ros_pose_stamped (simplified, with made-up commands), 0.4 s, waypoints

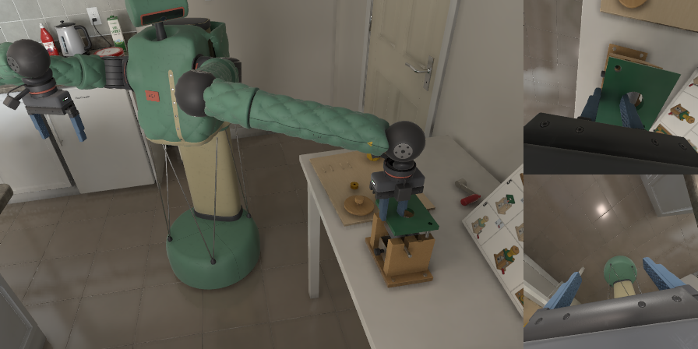R 683 1 361, 0 0 -100, 0 -100 0, 110. L 650 866 177, 0 0 -100, -36 93 0, 34. Base. Camera 1396 777 824, -77 -25 -58, -25 97 -8
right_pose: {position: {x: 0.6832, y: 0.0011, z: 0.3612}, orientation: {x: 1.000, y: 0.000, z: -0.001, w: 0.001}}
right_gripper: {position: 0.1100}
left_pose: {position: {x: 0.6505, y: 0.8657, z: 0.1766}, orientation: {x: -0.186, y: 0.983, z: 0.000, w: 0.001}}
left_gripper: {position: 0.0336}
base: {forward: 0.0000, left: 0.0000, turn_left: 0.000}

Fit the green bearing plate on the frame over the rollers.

right_pose: {position: {x: 0.6836, y: 0.0009, z: 0.3608}, orientation: {x: 1.000, y: 0.000, z: -0.001, w: 0.001}}
left_pose: {position: {x: 0.6508, y: 0.8650, z: 0.1748}, orientation: {x: -0.186, y: 0.982, z: 0.004, w: 0.000}}
left_gripper: {position: 0.0203}
